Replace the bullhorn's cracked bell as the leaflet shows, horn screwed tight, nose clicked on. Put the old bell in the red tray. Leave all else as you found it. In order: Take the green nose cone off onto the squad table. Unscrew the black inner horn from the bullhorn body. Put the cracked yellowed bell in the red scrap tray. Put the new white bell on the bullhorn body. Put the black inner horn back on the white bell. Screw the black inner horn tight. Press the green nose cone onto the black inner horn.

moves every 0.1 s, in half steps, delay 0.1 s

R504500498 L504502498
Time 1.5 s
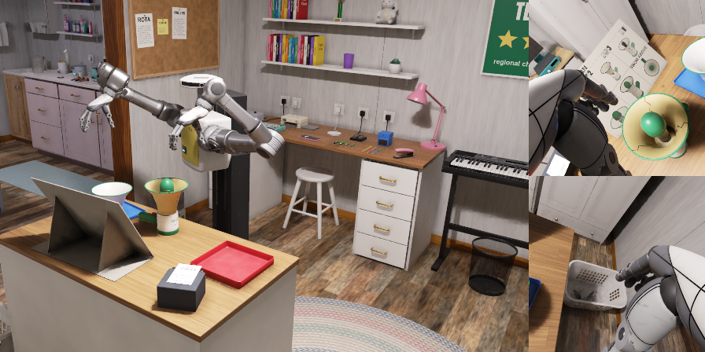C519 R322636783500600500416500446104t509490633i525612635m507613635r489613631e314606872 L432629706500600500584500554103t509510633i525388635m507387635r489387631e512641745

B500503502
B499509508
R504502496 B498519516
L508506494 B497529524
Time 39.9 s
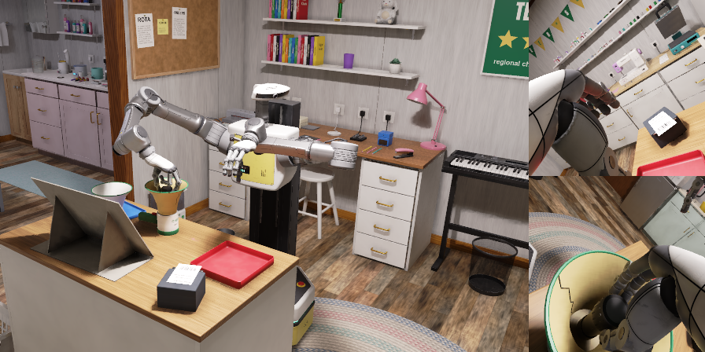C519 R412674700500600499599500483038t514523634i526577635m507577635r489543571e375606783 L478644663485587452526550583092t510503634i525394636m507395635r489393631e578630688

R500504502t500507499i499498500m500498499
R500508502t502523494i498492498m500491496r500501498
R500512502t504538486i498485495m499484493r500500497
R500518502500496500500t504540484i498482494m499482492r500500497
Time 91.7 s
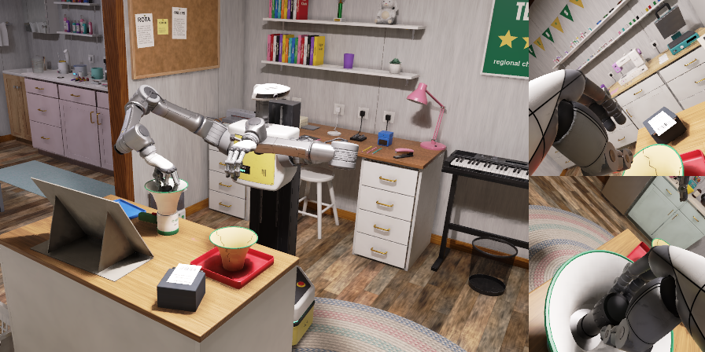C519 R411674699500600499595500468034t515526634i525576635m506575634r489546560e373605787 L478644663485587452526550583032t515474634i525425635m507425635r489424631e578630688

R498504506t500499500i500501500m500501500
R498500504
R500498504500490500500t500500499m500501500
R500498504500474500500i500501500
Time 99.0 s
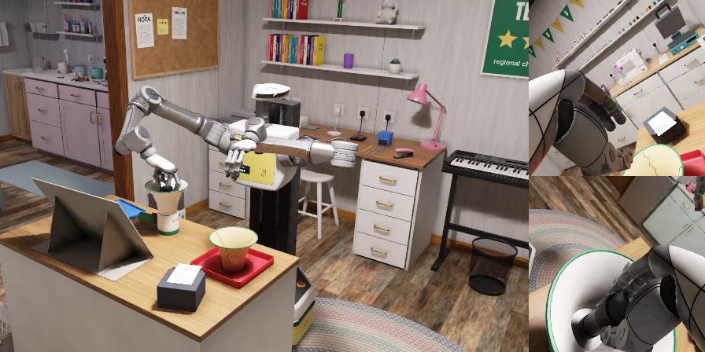C519 R412675700499600500597501476034t514525634i526575635m506575634r489546560e376605783 L478644664485587452526550583032t515474634i525425635m507425635r489424631e578630688

Rt504539486e490510506
Rt504539486
Rt504539486
Rt503530491i498486497m500487496
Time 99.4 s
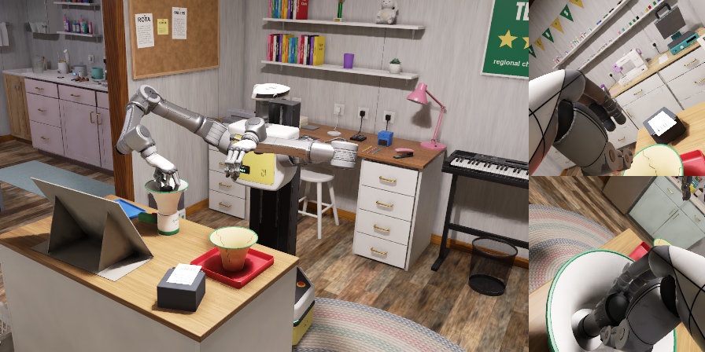C519 R412675700499600500595500468035t514524634i526575635m506575634r489546560e374605787 L478644663485587452526550583032t515474634i525425635m507425635r489424631e578630688

R500510502t501511498i499495499m500495499
R500504502t500499500i500501500m499500500
R500500500m500501500
R500494502500498500500i500501500
R502494502500482500500t500500499m500501500
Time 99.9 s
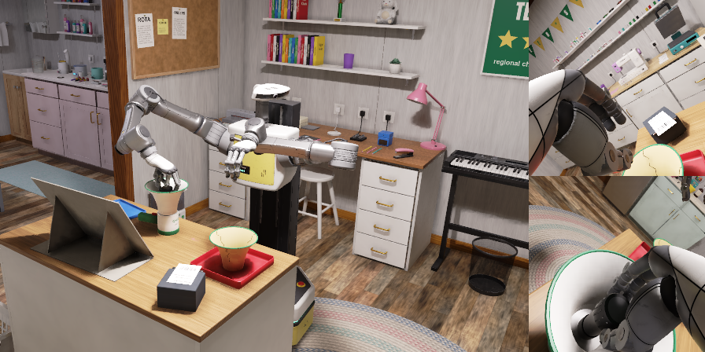C519 R412675700500600500595500468039t514522634i526577635m506577635r489546560e374605787 L478644663485587452526550583032t515474634i525425635m507425635r489424631e578630688

R502496502498462500500t500498500i500502500m500503500
R502502502500436500500t499494500i500506500m500506500r500499503
R502502502500414500500t499495500i500506500r500498506e538532422
R502504502502398500500t500498500r500497507
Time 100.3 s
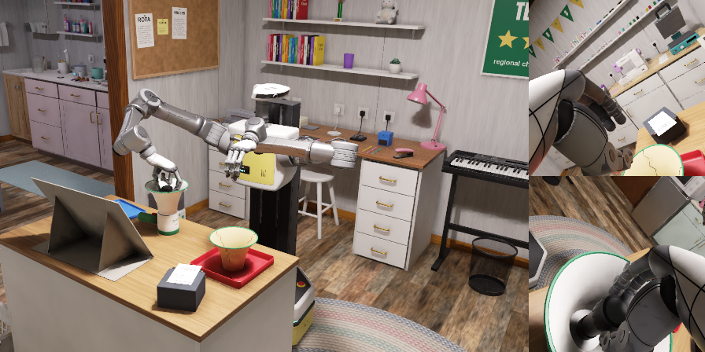C519 R412674700500600499600500510049t513517634i526583635m506582635r489545563e377609777 L478644663485587452526550583032t515474634i525425635m507425635r489424631e578630688

R502502500502392500500i500501500r500499506
R502502502502390502500r500500505
R502502502500390502500
R502500502500390502500m501501501e577506438
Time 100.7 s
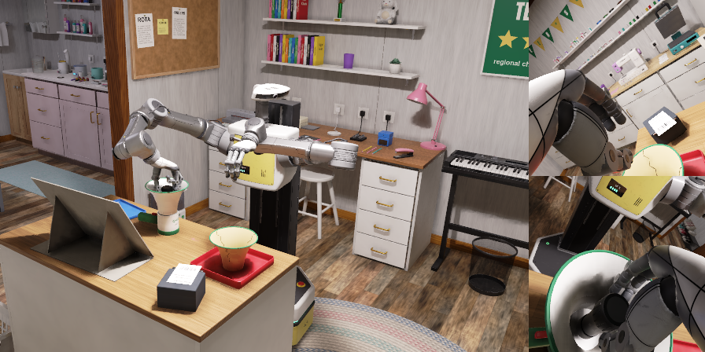C519 R412674700501600499571500570050t513517633i526584635m506583635r489544570e386615765 L478644663485587452526550583032t515474634i525425635m507425635r489424631e578630688

R502500502502390502500
R504500504502390504500e570476467
R502502504500390504500
R500500504500390504500
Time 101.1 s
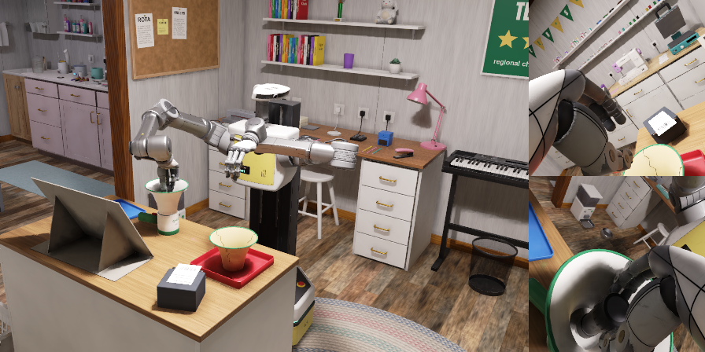C519 R412674700502600500501500600050t513517633i526584635m507584636r489544571e399613756 L478644663485587452526550583032t515474634i525425635m507425635r489424631e578630688

R500500502500390502500e532452509
R500500502500390502500
R500498504500390502500
R500498504498388502500
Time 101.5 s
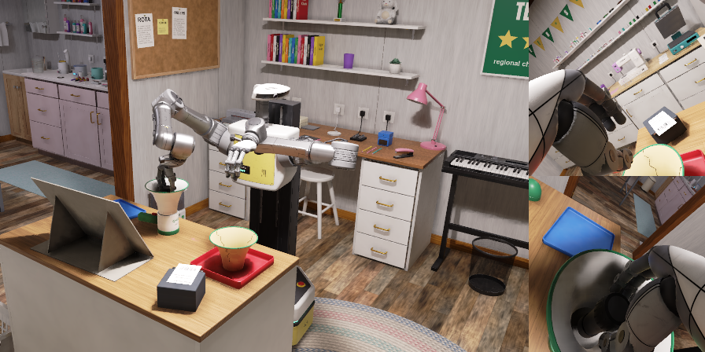C519 R412674700501600501423500564050t513517633i526584635m507584636r489544571e404601760 L478644663485587453526550583032t515474634i525425635m507425635r489424631e578630688

R498500504498390502500 L498500504
R498500502498390502500e465462556
R500500502498390500500
R500500504498388500500
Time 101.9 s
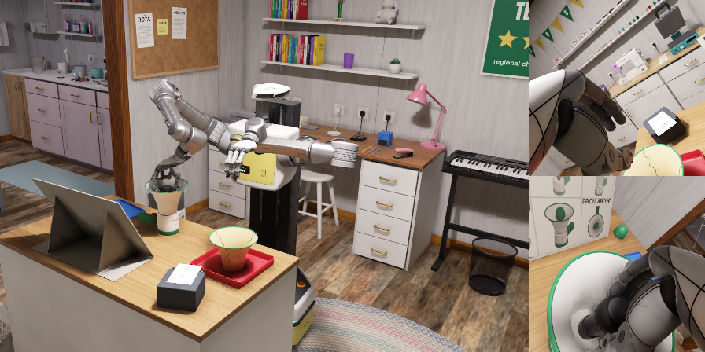C519 R412674699500600501400500490050t513517633i526584635m507584636r489544571e396593772 L478644663485587453526550583032t515474634i525425635m507425635r489424631e578630688

R500500504498390500500e428498575
R498500504498390500500
R500500502498390498500
R500500504498394498500e417542572
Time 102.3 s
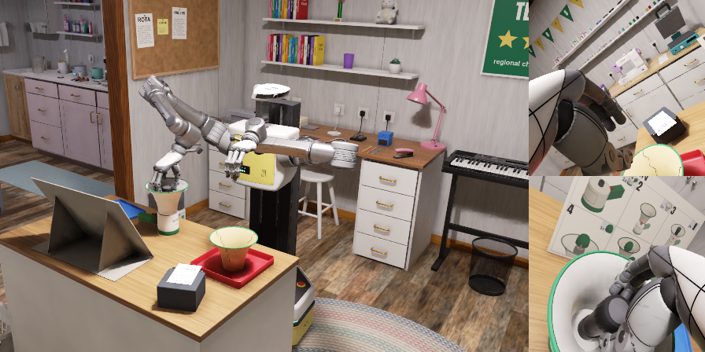C519 R412674700499600501437500422050t513517633i526584635m507584636r489544571e381596787 L478644663485587452526550583032t515474634i525425635m507425635r489424631e578630688

R498500504498402498500
R498500502498422498500
R498500502498444498500
R500500502498470498500
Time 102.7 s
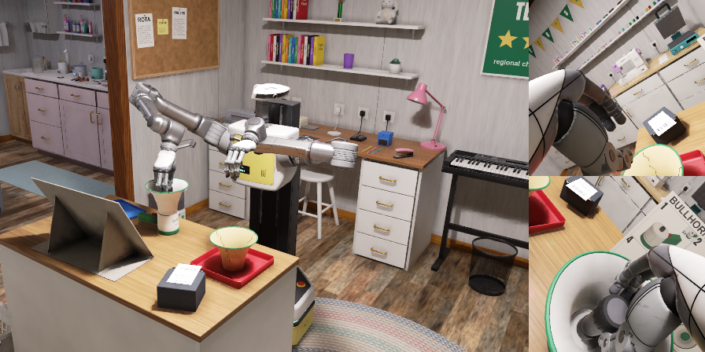C519 R412674700498600501485501401050t513517633i526584635m507584636r489544571e371603795 L478644663485587452526550583032t515474634i525425635m507425635r489424631e578630688

R502500502
hold
hold
R502502502t500501501i500499501m500498500
R500504502t501505501i500495501m500494500
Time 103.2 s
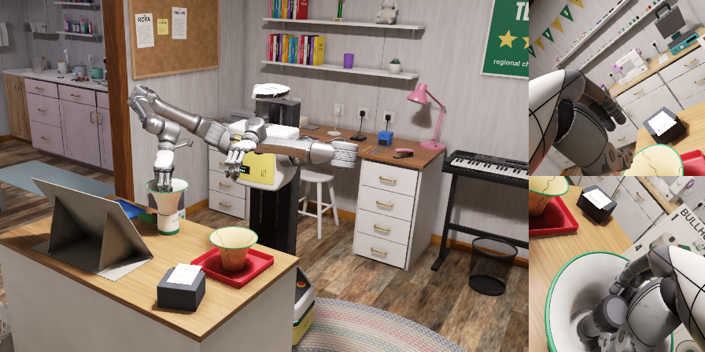C519 R412674700499600500493500400050t513517633i526584635m507584636r489544571e368606797 L478644663485587452526550583032t515474634i525425635m507425635r489424631e578630688

Rt501508501i500492500m500491500
R502504502t502510500i500490500m500490500
R502504502t500500499m500494500
R502506502t501508498i499496499m500496498
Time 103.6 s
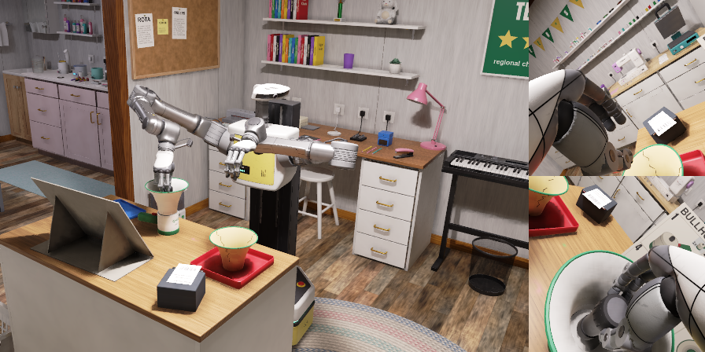C519 R412674700499600500493500400038t514523635i526576636m507576636r489544571e368606797 L478644663485587452526550583032t515474634i525425635m507425635r489424631e578630688

R502512502t502525494i498490497m499489496r500500498
R502516504500502500500t504539487i498483494m499483493r500500497
R502518504500516500500t505543484i498481494m499481492r500500497e513488489
R500518502502536500500t505541484r500500497e527474477
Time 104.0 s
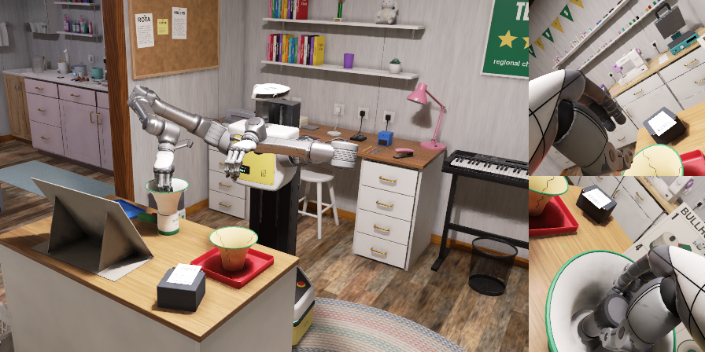C519 R412675700499600499492499400035t514524634i526575635m507575635r489544569e368606797 L478644663485587452526550583032t515474634i525425635m507425635r489424631e578630688

R502518502502564500500t504541485r500500497e546460460
R502518502502588500500t504540485r500500497e563456443
R502518502502602500500t505541485i497480494r500501497e577458428
R502518500502608502500t505541485r500501497e586468418
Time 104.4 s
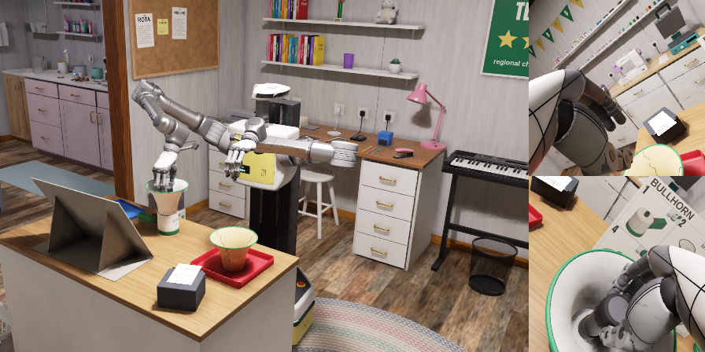C519 R412675700501600500453500412034t514524634i526575635m507575635r489544565e376598791 L478644663485587452526550583032t515474634i525425635m507425635r489424631e578630688

R502518500502610502500t505541485r500501497e586482414
R502518502502612502500t505541485
R502518502502612502500t505541485r500501498
R502518500502612502500t505541485
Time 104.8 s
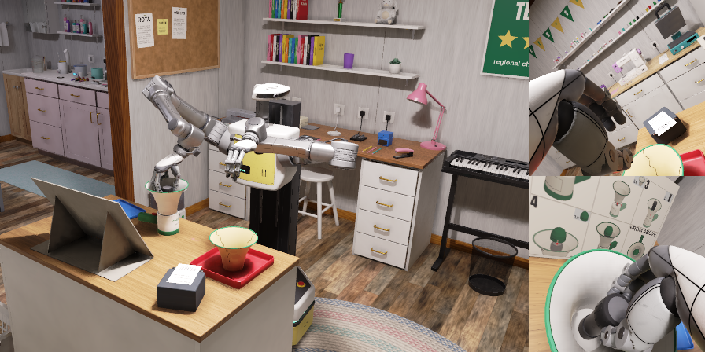C519 R412675700501600499402501480034t514524634i526575635m507575635r489545561e395594772 L478644663485587452526550583032t515474634i525425635m507425635r489424631e577630688

R502518500502610500500t505541485r500501499
R502518500502610500500t505541485e543544436
R502518500502610500500t505540485
R502518500502610500500t505541485
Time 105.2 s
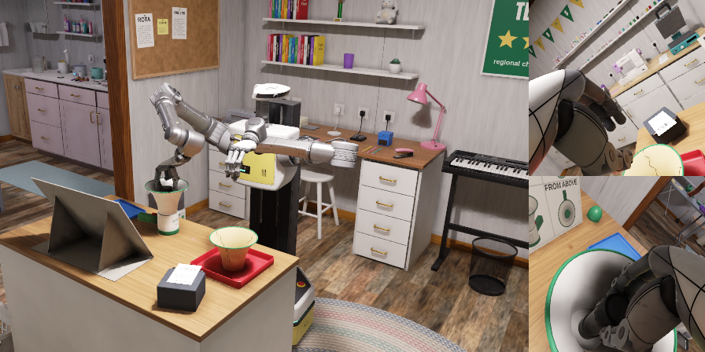C519 R412675700500600499412501547034t514525634i526575635m507575635r489546560e402599762 L478644663485587452526550583032t515474634i525425635m507425635r489424631e578630688

R500518500502610498500t505540485
R500518500502610498500t505540485
R500516500500610500500t504540485e479554483
R500516502500610500500t504540485e468542497
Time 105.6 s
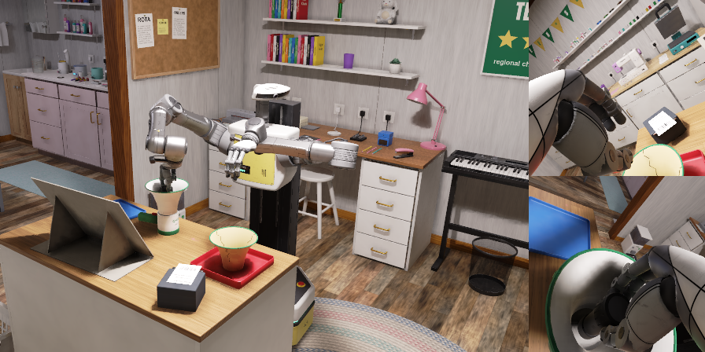C519 R412675700500600500471500596034t514525634i527575635m507575635r489546560e402610755 L478644663485587452526550583032t515474634i525425635m507425635r489424631e578630688

R500516502500610498500t504540485e453534512
R500516500500610498500t505540485e443528525
R500516502500612498500t505540485e436512541
R500516502500612498500t505540485e431498557
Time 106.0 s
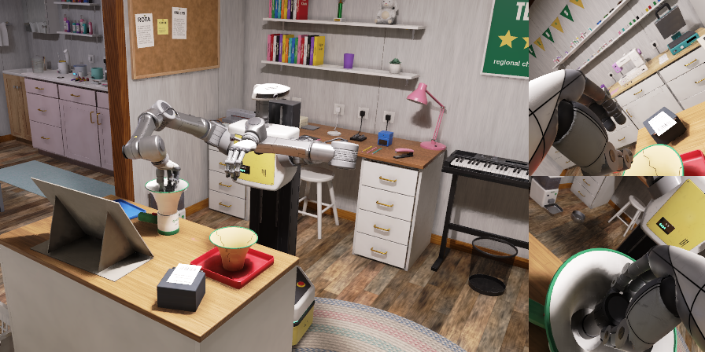C519 R412675700499600500556500583034t514525634i527575635m507575635r489546560e391615760 L478644663485587452526550583032t515474634i525425635m507425635r489424631e578630688

R500516502500612498500t505540485e431488569
R500516502498610498500t505540485e434478579
R500516502498606498500t505541485e442474583
R500516502498598498500t505541484e454472578
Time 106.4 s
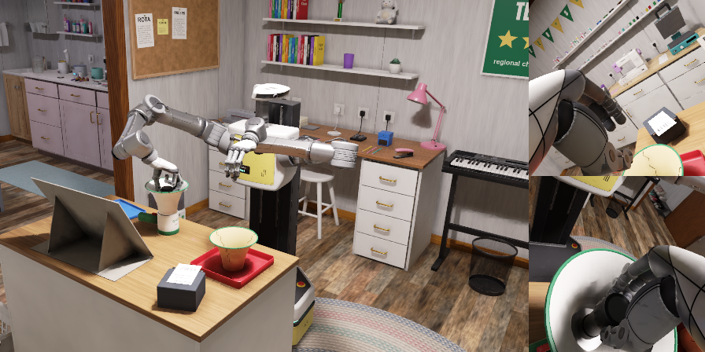C519 R412675700499600500598501519034t514524634i527575635m507575635r489546560e378609776 L478644663485587452526550583032t515474634i525425635m507425635r489424631e578630688

R500516502500580498500t505541484i497481494
R500516502500556498500t505541484
R500516502500530498500t505541484
Rt505541484
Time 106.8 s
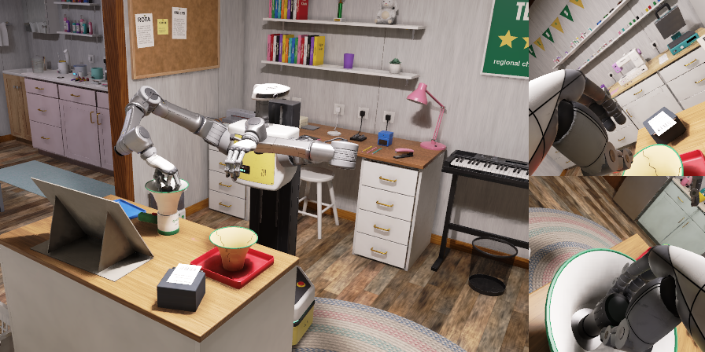C519 R412675700499600500595501470034t514524634i527574635m507575635r489546560e374605786 L478644663485587452526550583032t515474634i525425635m507425635r489424631e578630688

Rt505541484
Rt505541484
Rt503532490i497485496m499485495
R500510502t501511498i499495499m500495499
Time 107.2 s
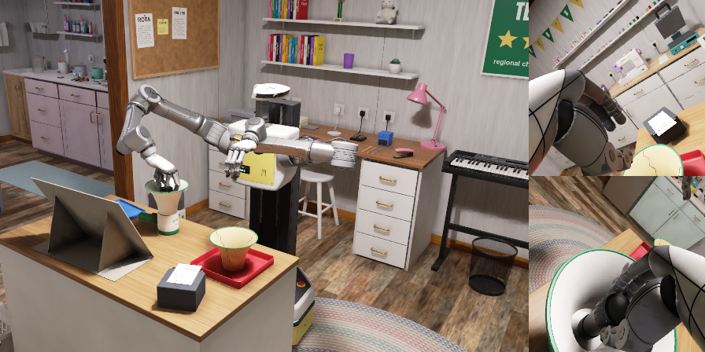C519 R412675700500600500595500468034t514524634i526575635m507575635r489546560e374605786 L478644663485587452526550583032t515474634i525425635m507425635r489424631e578630688

R500504502t500499500i501500500m501500500
R500498502i501500500m500501500
R500494502500498500500i500501500
R500494502498482500500t500500499m500501500
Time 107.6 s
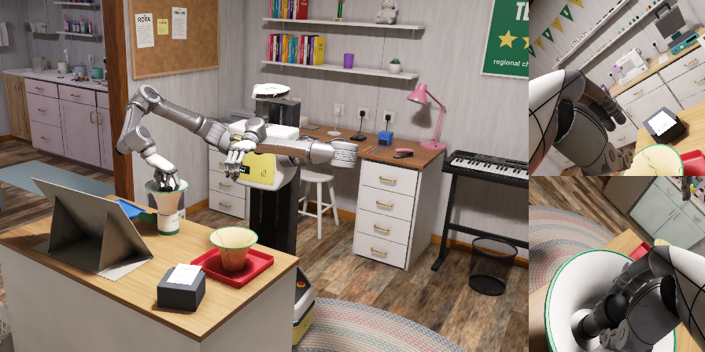C519 R412675700500600500595500468039t514522634i527576635m507577635r489546560e374604787 L478644663485587452526550583032t515474634i525425635m507425635r489424631e578630688

R502496502498462500500t500498500i499503500m500502500
R502500502500436500500t499494500i499507500m500506500r500499503
R502502502502414500500t499495500i499507500m500507500r500499506
R502504502502398500500t500498500i500503500m500504500r500499506e554536408
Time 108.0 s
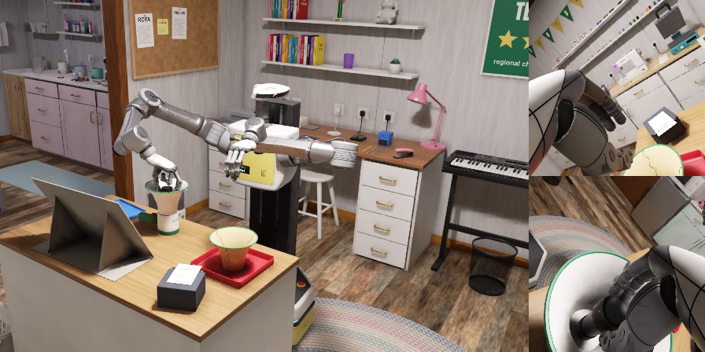C519 R412674700500600499600500501047t513518634i526582635m507581635r489546562e376607781 L478644663485587452526550583032t515474634i525425635m507425635r489424631e578630688

R502504502500392500500r500499506
R502502502500390502500r500499505
R502502502502390502500r500499504
R502502502502390504500i499500500
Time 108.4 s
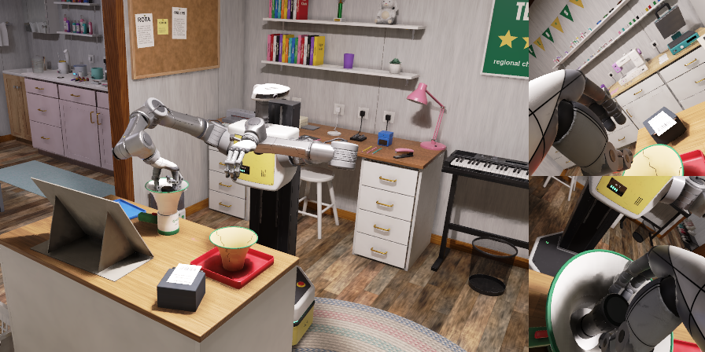C519 R412674700502600499564500577050t513517634i526583635m507584635r489544570e389615761 L478644663485587452526550583032t515474634i525425635m507425635r489424631e578630688

R502502502502390504500e572496453
R502500502500390504500e570474467
R502500504500390504500
R502500504500390504500
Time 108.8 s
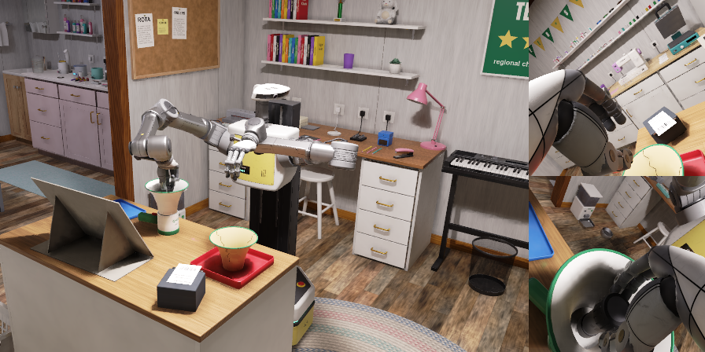C519 R412674699502600499501501600050t513517634i525583635m507584635r489544571e399613756 L478644663485587452526550583032t515474634i525425635m507425635r489424631e578630688

R500500504500390502500
R498500502500388502500e519450521
R498500502500388502500
R500500504500388504500
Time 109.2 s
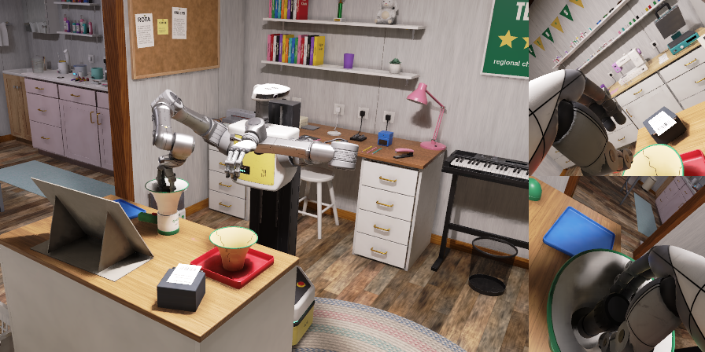C519 R412674699501600500429501571050t513517634i525583635m507584635r489544571e404604758 L478644663485587452526550583032t515474634i525425635m507425635r489424631e578630688

R500500504498390502500
R498500504498390500500e463462556
R498500502498390500500
R500500502498390500500
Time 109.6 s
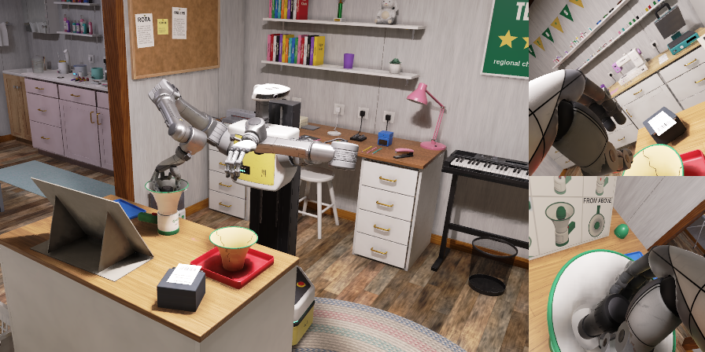C519 R412674700500600501400500500050t513517634i525583635m507584635r489544571e399595768 L478644663485587453526550583032t515474634i525425635m507425635r489424631e578630688

R500500504498390500500
R500500504498390500500e420510576
R500500504498390500500
R500500504498394498500
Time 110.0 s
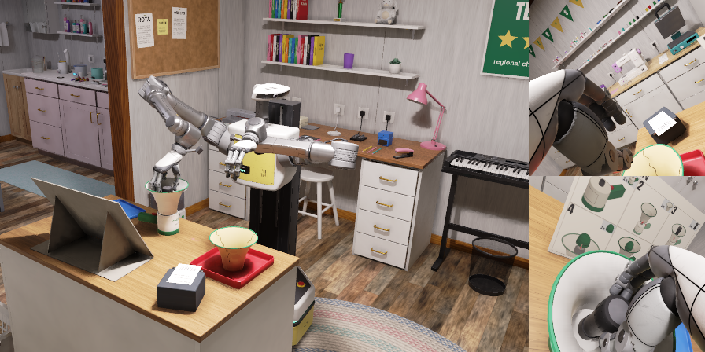C519 R412674700499600501437500422050t513517634i525583635m507584635r489544571e381595786 L478644663485587452526550583032t515474634i525425635m507425635r489424631e578630688

R498500504498402498500
R498500502498422498500
R498500502498444498500e463538528
R500500502498470498500
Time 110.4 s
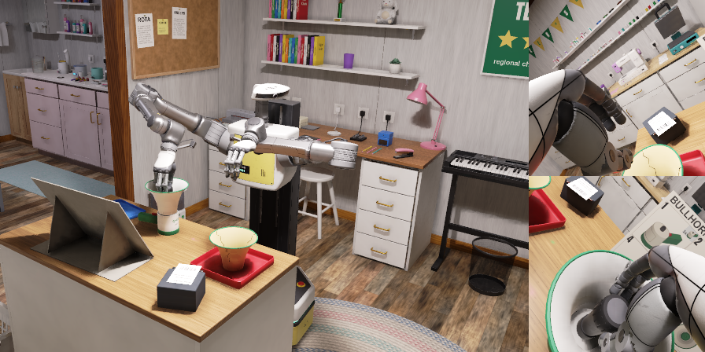C519 R412674700498600501489501401050t513517634i525583635m507584635r489544571e369605796 L477644663485587452526550583032t515474634i525425635m507425635r489424631e578630688

hold
hold
R502502502
hold
hold
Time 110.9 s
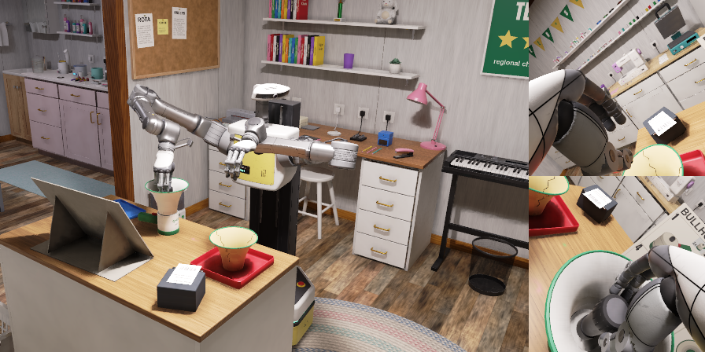C519 R412674700499600500493500400050t513517634i525583635m507584635r489544571e368606797 L478644663485587452526550583032t515474634i525425635m507425635r489424631e578630688

R502502502t500503500i500497500m500497500
R502504502t501507500i500493500m500493500
Rt502509500i500490500m500491500
R500504502t502510500i500490500m500490500
Rt500499500i500499500m500499500
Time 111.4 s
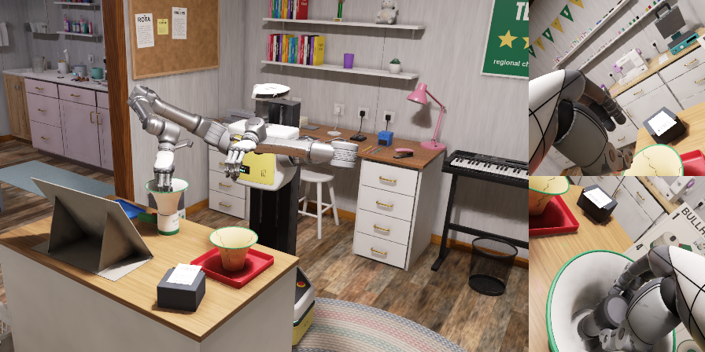C519 R412674700499600500493500400038t514523634i525577636m507577635r489544571e368606797 L478644663485587452526550583032t515474634i525425635m507425635r489424631e578630688

R500506502t501514497i499494498m500494497r500500499
R500512502t503530491i498486495m499487494r500500497
R500516502500502500500t504540485i498480494m499482493
R500518502500518500500t504539485r500500497
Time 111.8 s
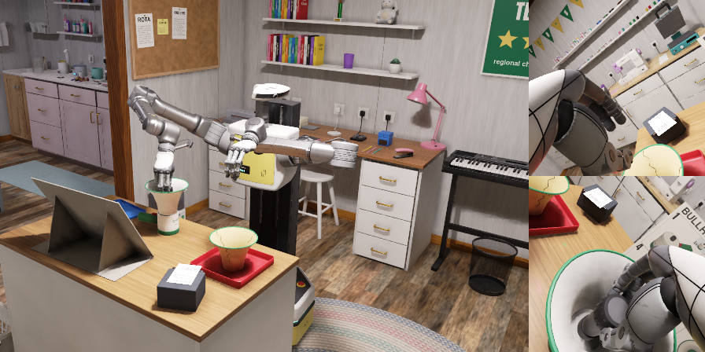C519 R412675700499600500493500400035t514524634i525575635m506575634r489544569e368606797 L478644663485587452526550583032t515474634i525425635m507425635r489424631e578630688

R500518502500538500500t504539485i498480494m500482493r500500497
R502520500502564500500t504539485r500500497
R502520500502588500500t504539486r500501497e565454441
R502520500502602500500t504539485r500501497e581454428
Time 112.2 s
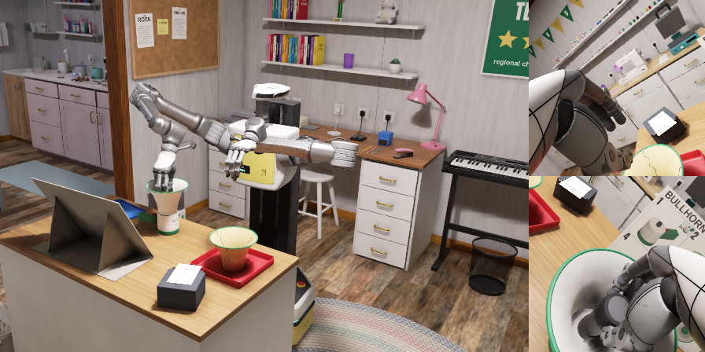C519 R412675700500600500468500405034t514525633i527575635m507575634r489544566e372602793 L478644664485587452526550583032t515474634i525425635m507425635r489424631e578630688

R502520500502610502500t504539485r500501497
R502520500502612502500t504539486r500501497
R502520500502612502500t504539486
R502520500502612502500t504539486r500501498
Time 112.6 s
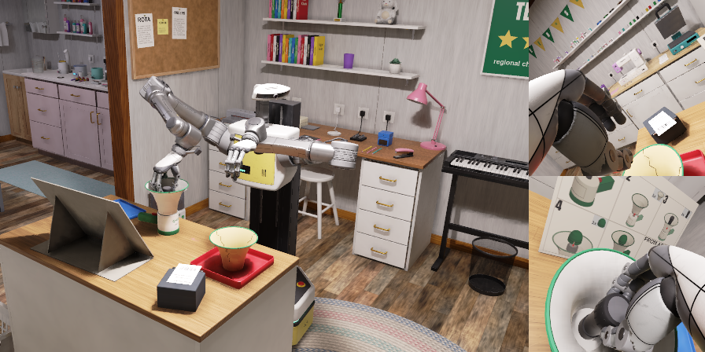C519 R412675700501600500412501453034t514525633i527574635m507575634r489545562e388594779 L478644663485587452526550583032t515474634i525425635m507425635r489424631e577630688

R502520500502612502500t504539485r500501499e568524421
R502520500502612502500t504539485e557534429
R502520500502610500500t504539486e541546436
R500520500502610500500t504539486e525556443
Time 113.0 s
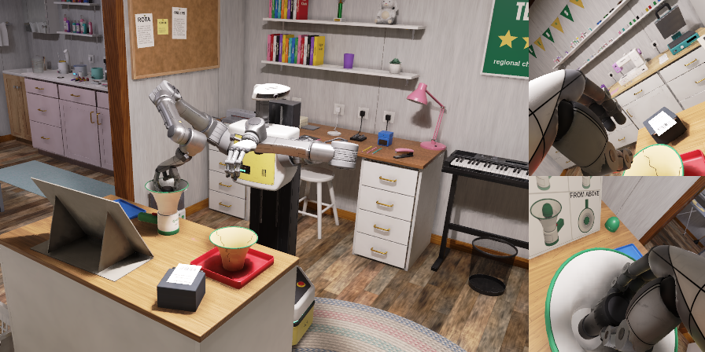C519 R412675700500600499405500530034t514525633i527575635m507575634r489546560e401597765 L478644663485587452526550583032t515474634i525425635m507425635r489424631e577630688

R500520500502612498500t504538486e512562451
R500520500502612498500t504538486
R500520500500610500500t504538486
R500520500500610500500t504538486
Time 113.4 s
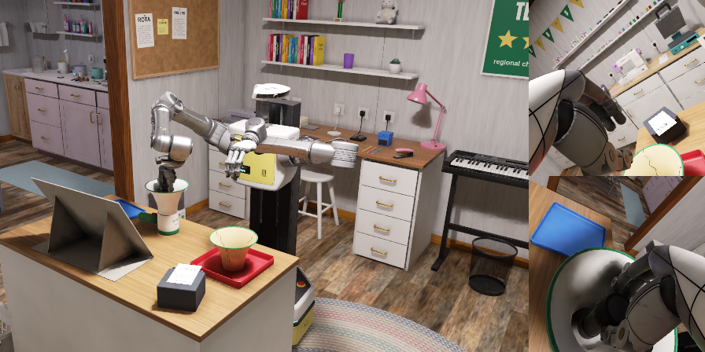C519 R412675700500600500464500593034t514525633i527575635m507575634r489547560e402610755 L478644663485587452526550583032t515474634i525425635m507425635r489424631e578630688

R500520500500612498500t504538486
R498520500500612498500t504538486e453536512
R498520502500612498500t504538486e445518527
R500518502500610498500t504538486
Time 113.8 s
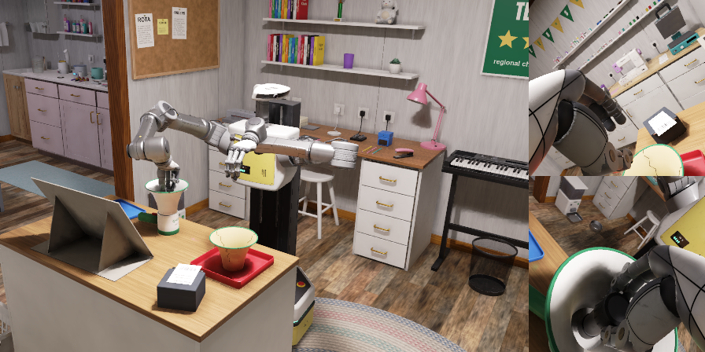C519 R412675700500600500532501595034t514525633i527575635m507575634r489547560e396616756 L478644663485587452526550583032t515474634i525425635m507425635r489424631e578630688

R498518502500610498500t504539486
R498518502500604498500t504539486
R500518502500594498500t504539486
R500518502498582498500t504539486e453482562
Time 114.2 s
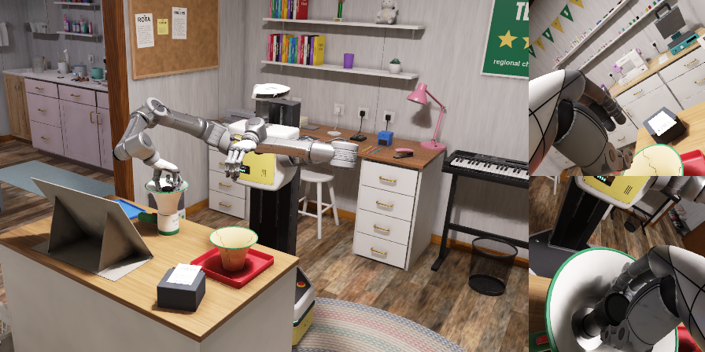C519 R412676700499600500592501538034t514525633i527575635m507575634r489547560e381613771 L478644663485587452526550583032t515474634i525425635m507425635r489424631e578630688

R500518502498572498500t504539486e463480558
R500518502498564498500t504539486e472482551
R500518502500558498500t504539486
R500518502500550498500t504539486
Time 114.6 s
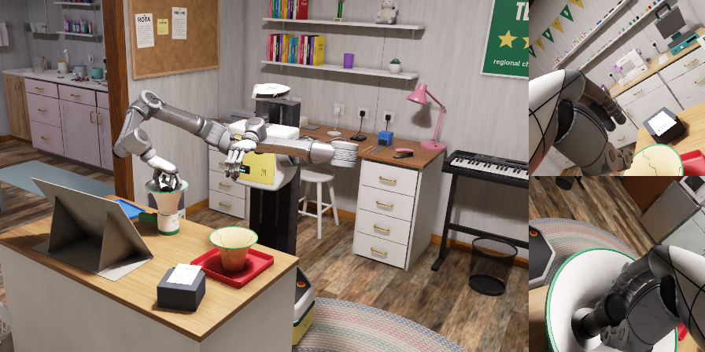C519 R412676700499600500600501490034t514525633i528574635m507575634r489547560e375607782 L478644663485587452526550583032t515474634i525425635m507425635r489424631e578630688

R500518502500540498500t504539486
R498518502500524498500t504539486
Rt504539486
Rt504539485
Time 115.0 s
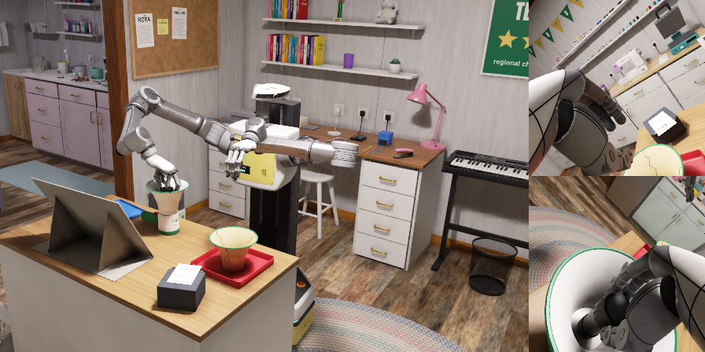C519 R412676700500600500595500470034t514525633i529574635m507575634r489547560e374606786 L478644663485587452526550583032t515474634i525425635m507425635r489424631e578630688

Rt504539486
Rt503530491i496485497m499486496
R498512502t501510498i498495499m500495499
R498506502t500499500i500500499m500500499
R498502502i500501500m500500499
R500494504m500501500
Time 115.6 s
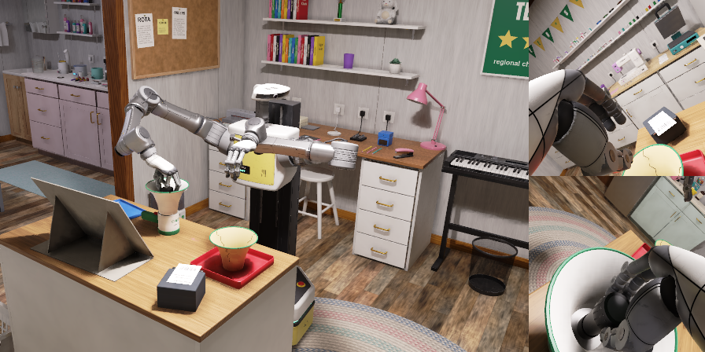C519 R412676699500600500595500469037t514523634i529576635m507577634r489547560e374606786 L478644663485587452526550583032t515474634i525425635m507425635r489424631e578630688

R500490504t500499500i499500500
R500490504498500500500t500498500i500502500m500502500
R500494504500490500500t499494500i499506500m500506500r500499503
R500496502500476500500t499492500i498510500m499511500r500499506
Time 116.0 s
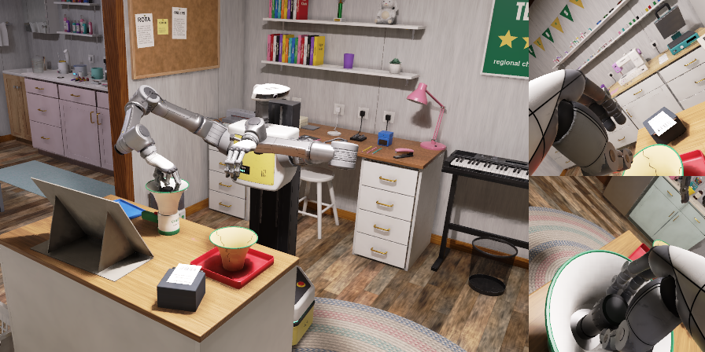C519 R412674700500600500596500471044t514520634i529580635m508580634r489546561e374605787 L478644663485587452526550583032t515474634i525425635m507425635r489424631e578630688

R502498500500458500500t498491500i498511500m499512500r500499506
R502498500500444500500t499491500i498510500m500510500r500499506
R502498502500430502500m500505500r500499505
R502496502500422502500m500501501r500499504e543524428
